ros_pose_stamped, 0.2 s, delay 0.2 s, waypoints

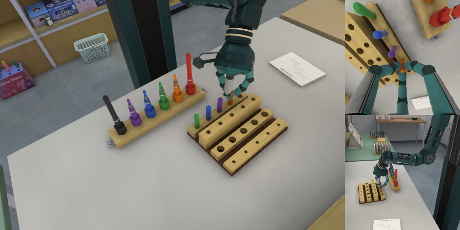R 447 -49 80, 0 0 -100, -50 87 0, 11, tips 0 -13 152, 11 7 152, -13 7 152. Camera 746 -411 546, -56 31 -77, 59 80 -11
pose: {position: {x: 0.4473, y: -0.0491, z: 0.0799}, orientation: {x: -0.258, y: 0.966, z: 0.001, w: 0.000}}
gripper: {position: 0.0106}
thumb: {thumb_x: 0.0000, thumb_y: -0.0129, thumb_z: 0.1524}
index: {index_x: 0.0114, index_y: 0.0066, index_z: 0.1524}
middle: {middle_x: -0.0127, middle_y: 0.0073, middle_z: 0.1524}

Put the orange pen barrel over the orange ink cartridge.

pose: {position: {x: 0.4360, y: -0.0585, z: 0.1217}, orientation: {x: -0.258, y: 0.966, z: 0.001, w: 0.000}}
gripper: {position: 0.0000}
thumb: {thumb_x: 0.0000, thumb_y: -0.0009, thumb_z: 0.1454}
index: {index_x: -0.0046, index_y: -0.0024, index_z: 0.1424}
middle: {middle_x: 0.0033, middle_y: -0.0017, middle_z: 0.1424}
